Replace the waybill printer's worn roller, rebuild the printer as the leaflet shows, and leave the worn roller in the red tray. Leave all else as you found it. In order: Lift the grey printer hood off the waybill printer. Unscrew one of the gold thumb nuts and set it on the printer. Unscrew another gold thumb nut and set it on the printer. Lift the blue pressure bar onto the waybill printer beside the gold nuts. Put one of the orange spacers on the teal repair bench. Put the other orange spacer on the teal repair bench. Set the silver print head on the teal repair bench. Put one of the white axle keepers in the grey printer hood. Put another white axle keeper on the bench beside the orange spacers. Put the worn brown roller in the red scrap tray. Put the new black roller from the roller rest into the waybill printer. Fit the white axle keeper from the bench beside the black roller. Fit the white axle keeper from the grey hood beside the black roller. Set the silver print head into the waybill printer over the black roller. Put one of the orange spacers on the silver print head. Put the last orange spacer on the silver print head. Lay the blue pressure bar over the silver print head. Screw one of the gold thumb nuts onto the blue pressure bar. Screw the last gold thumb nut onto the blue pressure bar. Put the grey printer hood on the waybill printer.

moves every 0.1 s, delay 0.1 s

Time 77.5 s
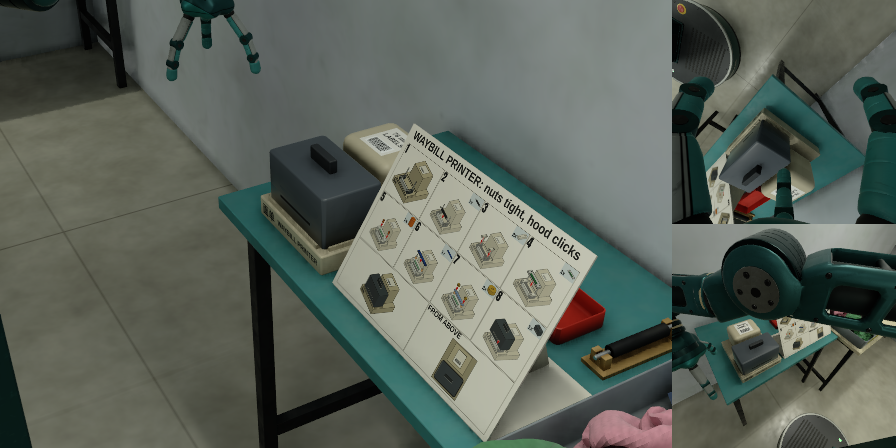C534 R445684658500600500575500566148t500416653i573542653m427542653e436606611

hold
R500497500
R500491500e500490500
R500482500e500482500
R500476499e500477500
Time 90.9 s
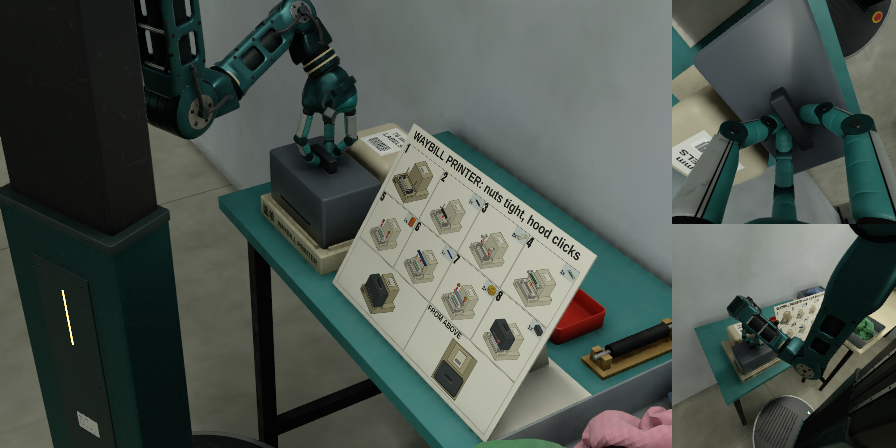C534 R498711619500600500414500551015t500493653i524514653m489506653e442666578

Rm505497500
Rm505497500
R500499500t500509496i490494496m509495494
R500494499t500514493i484491493m515492489
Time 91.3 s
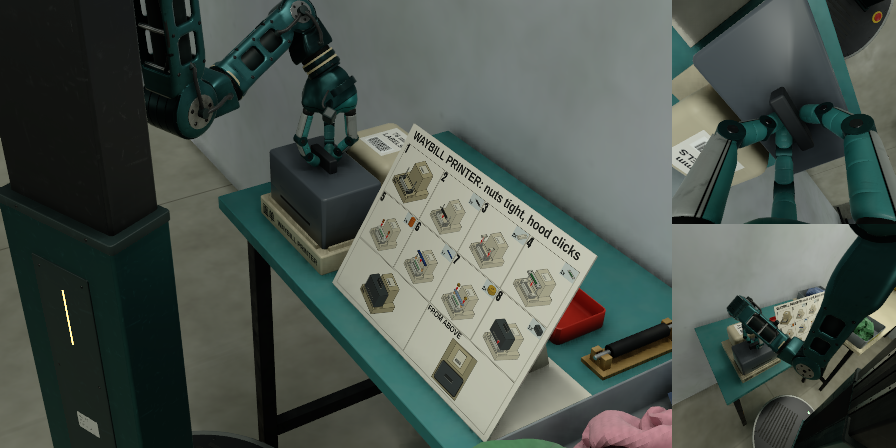C534 R498711619500600500414500551013t500491652i524514653m493504654e442666578

R499487499501500499500t500516491i481489490m518490485
R496477497502500496500t500518490i478487488m521488484
R492467495504500493500t500520487i475486485m523486480
R489465494505500492500t500520488m523487481
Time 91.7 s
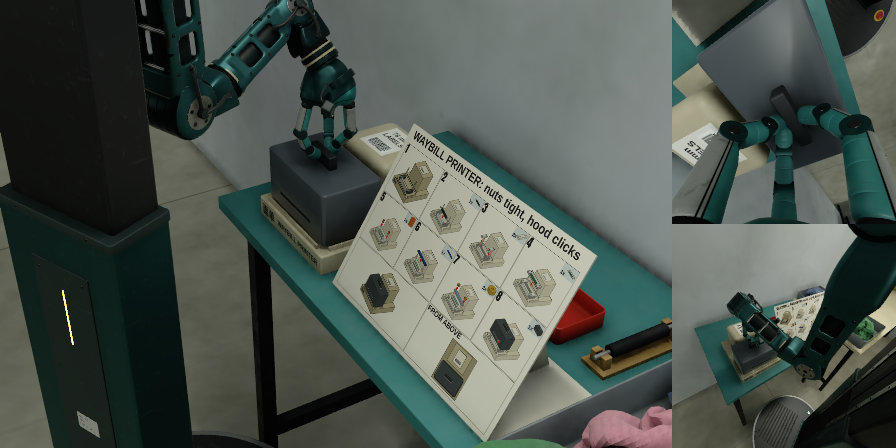C534 R497706618502600501414502551008t500494652i521512652m494503652e441666577

R489465494505500491500t500521486i474485484m525486479
R491466495504500492500t500523484i471483481m528484475
R494466496504500494500t500526482i468482478m530483472
R503463499504500495500t500527481i467481477m531482470
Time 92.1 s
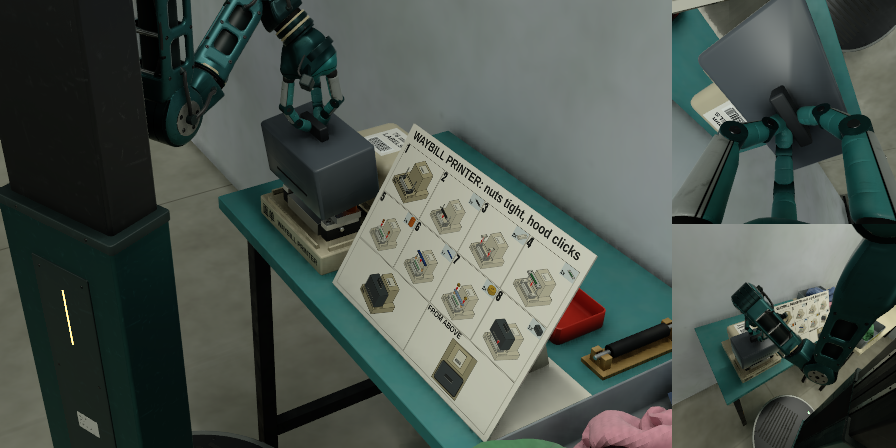C534 R493690616516598509414509551007t500494651i521512651m494503651e438666571

R512460502504500495500
R524463505505500492500
R534469506506500490500
R542477507505500489500
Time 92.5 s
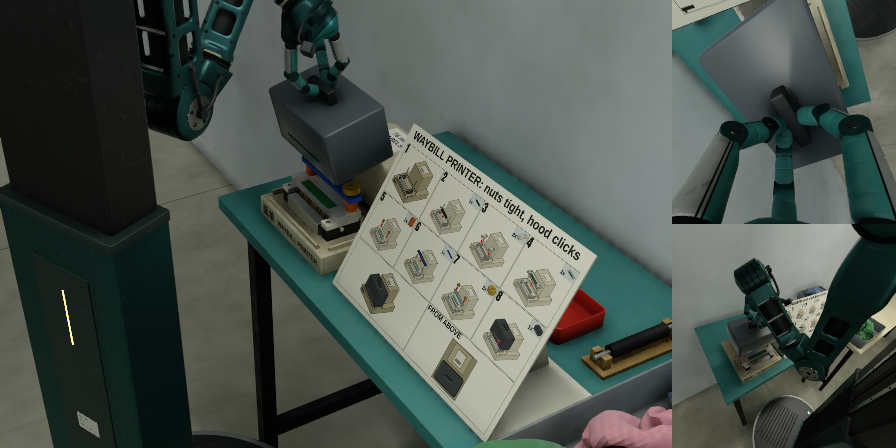C534 R496675616523596514415513552007t500495651i520512651m495503651e442666577

R546484508505501490500
R549490509504501492500
R550495510502500494500
R551500510500500497500
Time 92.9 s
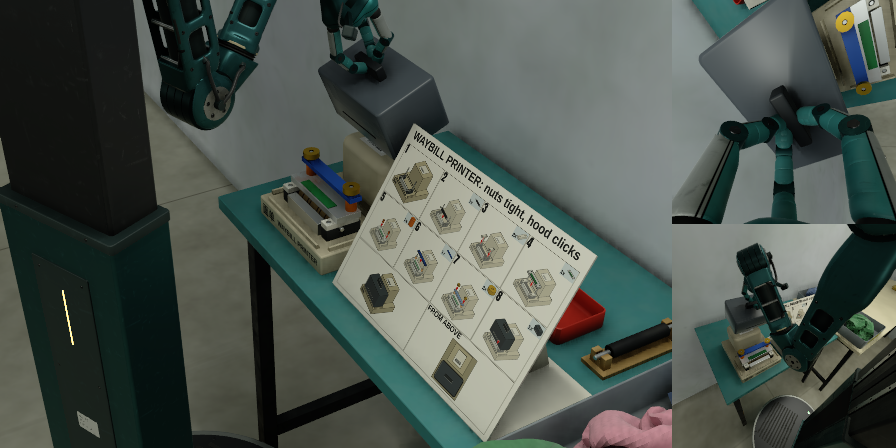C534 R518666620538590522418521554007t500495651i520512651m495503651e450665585

R551503510498501500500
R550507510496501504500
R549511510496500507500
R547517509495499509500
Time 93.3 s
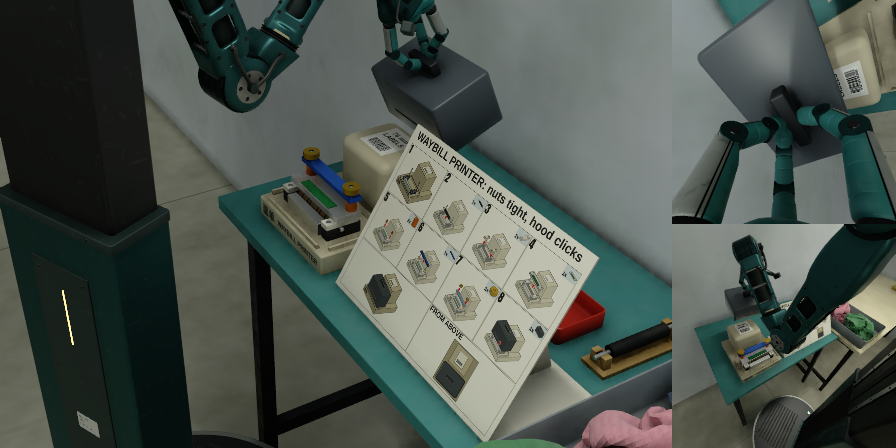C534 R541667625537591519418522553007t500495651i520512651m495503651e464661593

R543523508494500510500
R534532507495500510500
R525540507496500509500
R517547506495500509500
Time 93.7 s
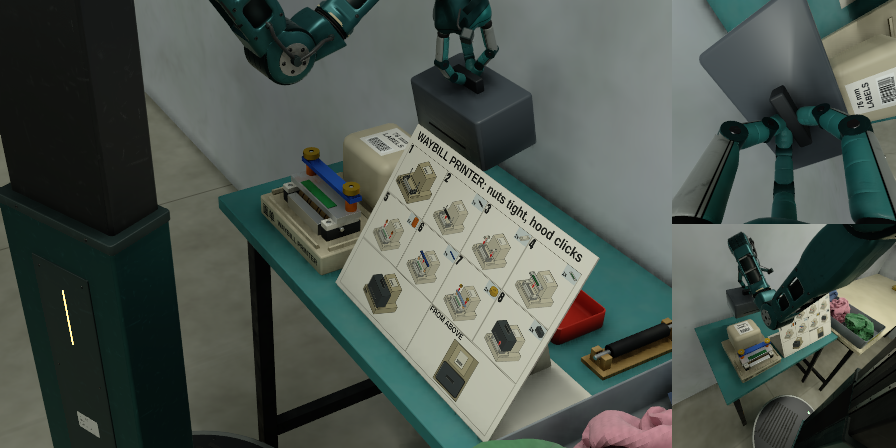C534 R559678628522597512415513552007t500495651i520512651m495503651e480653600

R513548506495500509500
R511544507495500510500
R510538508495500510500
R507530506496500507500
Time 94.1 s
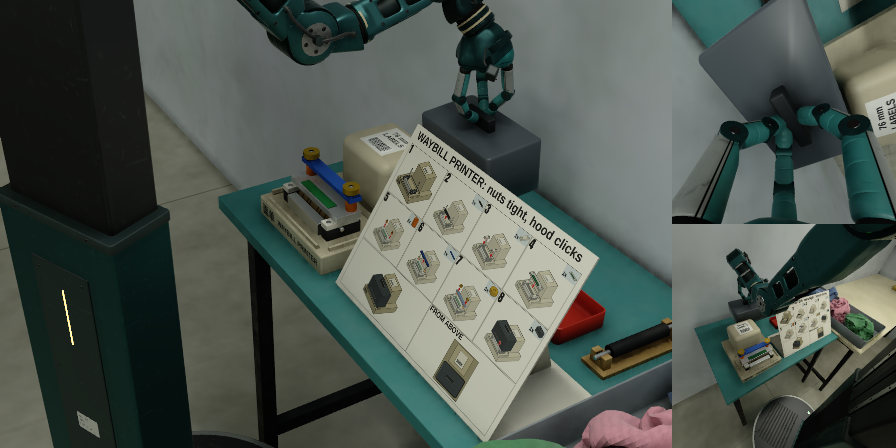C534 R565696630510599505414506551007t500495651i520512651m495503651e489646604

R504521504497500504500
R501512502498500502500
hold
hold
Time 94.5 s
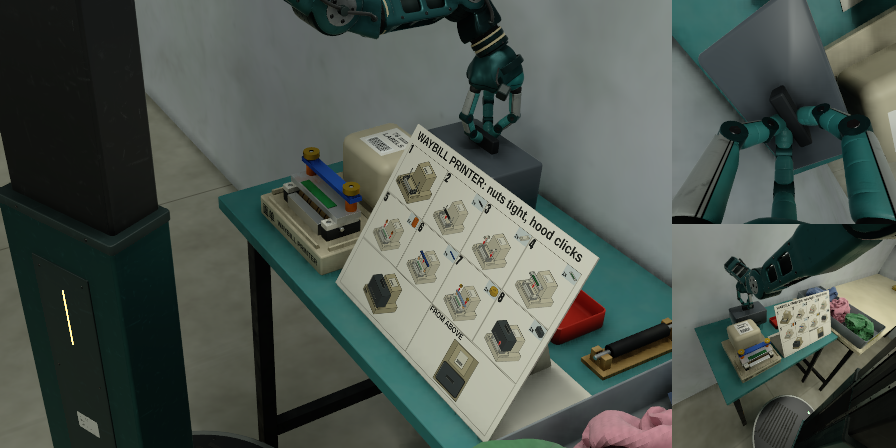C534 R568707632500600500414500551007t500495651i520512651m495503651e497637609

hold
hold
R500503500
R500509500e501508500
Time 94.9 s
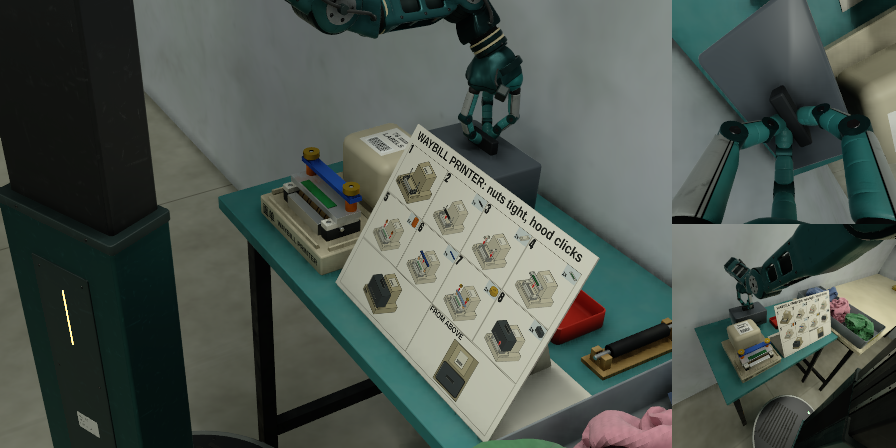C534 R568708632500600499414500551007t500495651i520512651m495503651e497637609

R500516500e501517500
R499520500e500521500
R500518501e500520500
R500512500e500517500
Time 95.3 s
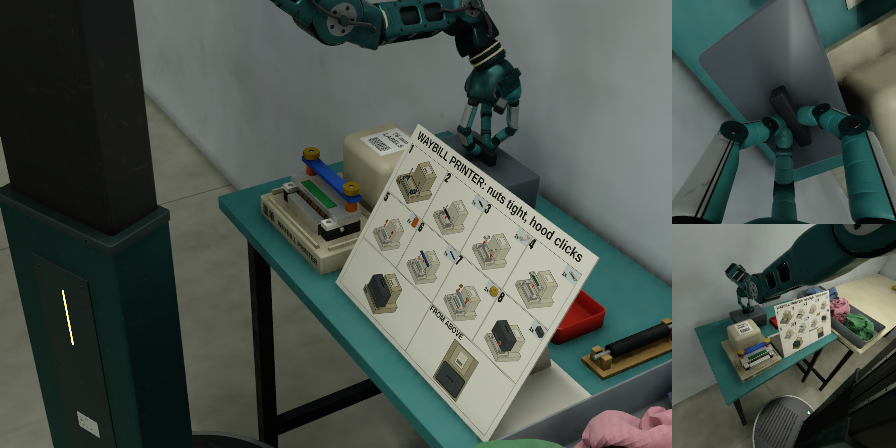C534 R568715632500600499414500551007t500495651i520512651m495503651e497643609

hold
hold
hold
hold
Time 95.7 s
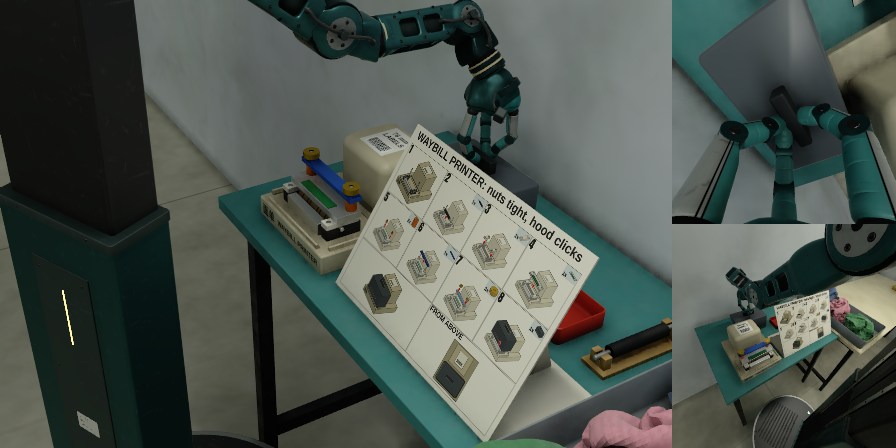C534 R568718632500600499414500551007t500495651i520512651m495503651e497647609

hold
R501500501
R502501502
R502502502
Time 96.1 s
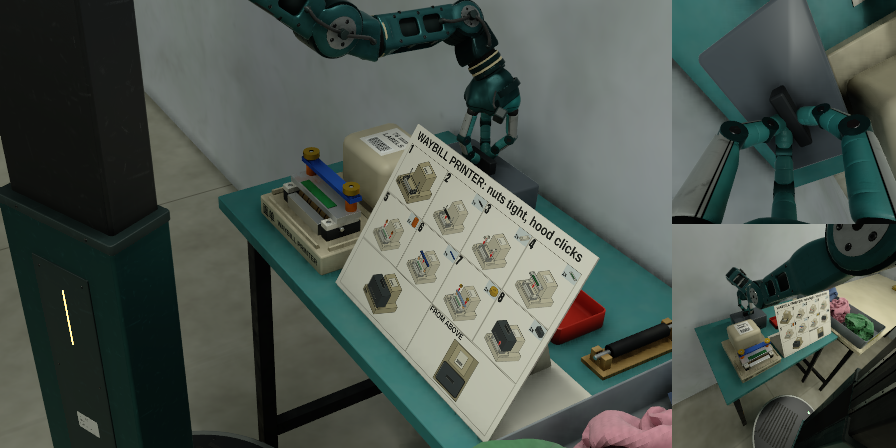C534 R568718632500600499414500551007t500495651i520512651m495503651e497647609

R500504500t500521486i474485484m525486479
R499503500t500507496i490494496m509495494
Rt500499500i500500501m499500500
Rt500499500i501500500
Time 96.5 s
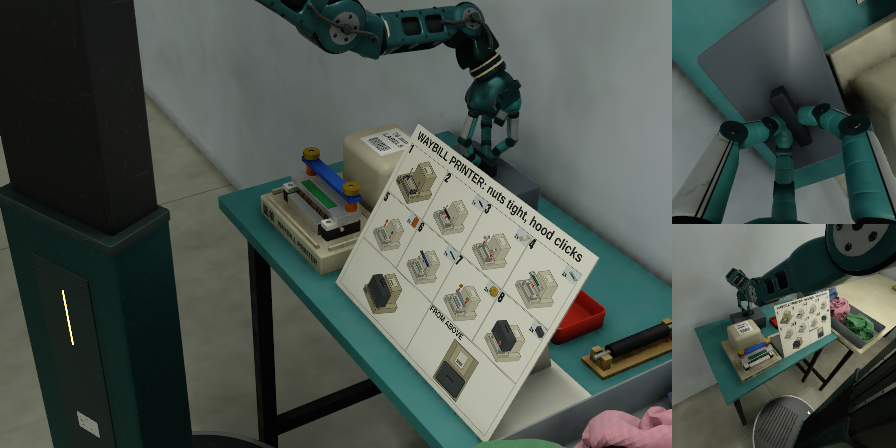C534 R569719632500600499414500551008t500494651i521512652m494503651e498646609

Rt500498500i501500500m499501500
Rt500498499i501501499m499501499
Rt500493500i504502500m494503500
Rt500482500i511506499m486508500
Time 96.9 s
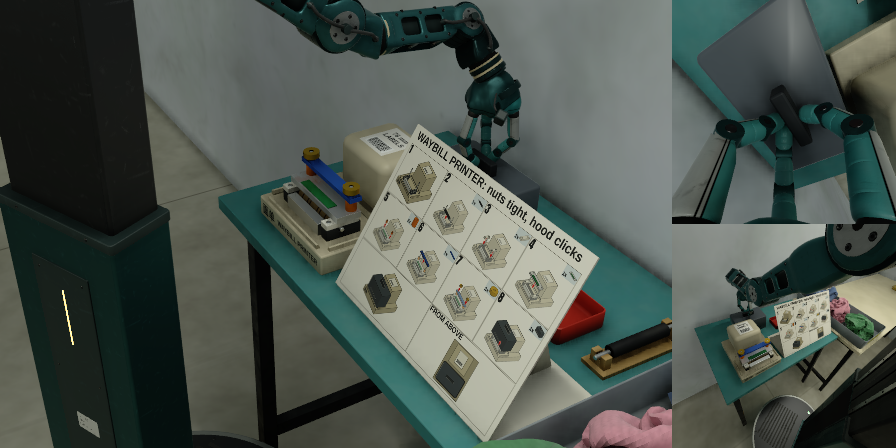C534 R569719632500600499414500551014t500491651i523513652m492505652e498646609

Rt500480500i512507500m483510500
Rt500487500i508504500m488507500
Rt500495501i502501501m494503501
Rt500500501i498499501
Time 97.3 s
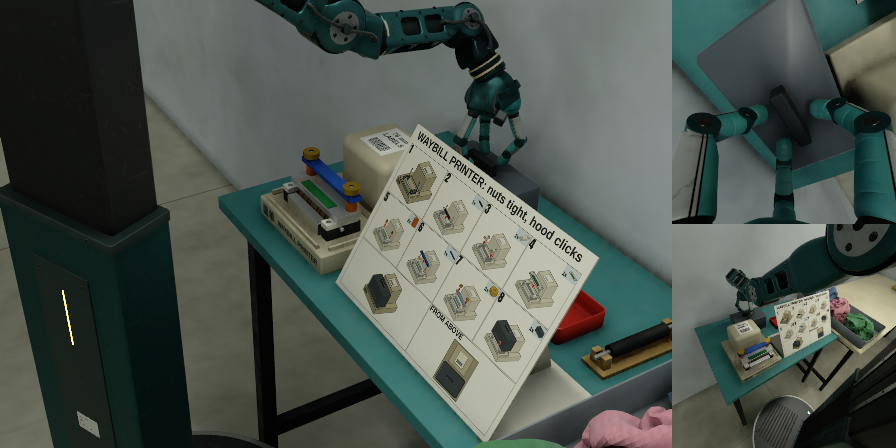C534 R568719632500600499414500551046t500472652i534519652m477513652e498646609

Ri496498501
Ri496498500
Ri496498500
Ri496498500
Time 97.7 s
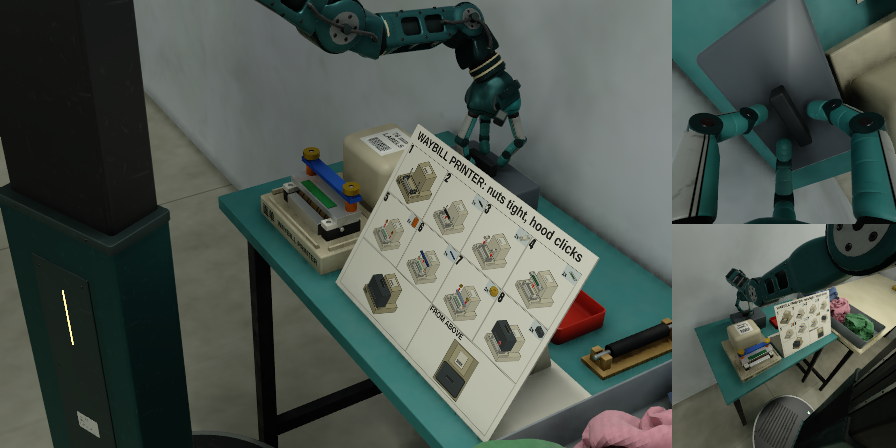C534 R568719632500600499414500551045t500472652i531518653m476514653e498646609

Ri496497500
Ri496497500
hold
hold
